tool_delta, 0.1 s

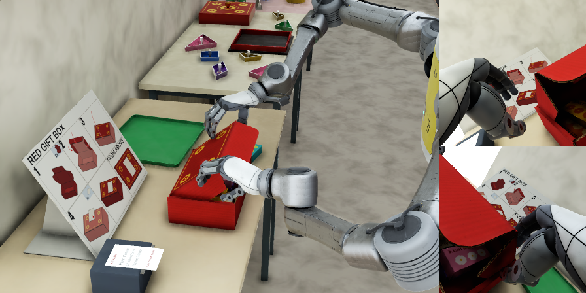R 5 756 1513, -38 91 -20, -84 -42 -33, 47, tips 13 19 134, 24 82 136, 6 82 135, -11 83 131. L -10 735 1199, -54 74 41, 70 66 -28, 47, tips 13 -19 134, 25 -82 135, 6 -82 135, -11 -82 131. Base. Camera 895, 0 46 89, 100 0 0

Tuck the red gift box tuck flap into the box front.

R498502498511502488498t500500500i501497500m500500500r500500500 L528527462501499503499t500500500i500500500r500500500 B500500500
